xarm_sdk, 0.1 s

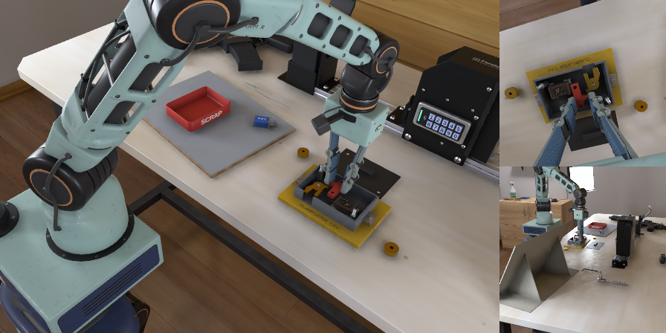R 429 -259 59, 0 1 -100, -1 100 1, 26. Base. Camera -205 -543 697, 57 46 -68, 65 -76 4
arm.set_servo_cartesian([429.2, -259.4, 58.8, 179.5, -0.1, -179.7])
arm.set_gripper_position(158)
base.move(0.0, 0.0, 0.0)

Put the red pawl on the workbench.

arm.set_servo_cartesian([430.1, -259.1, 76.7, 179.4, -0.2, -179.8])
arm.set_gripper_position(1)
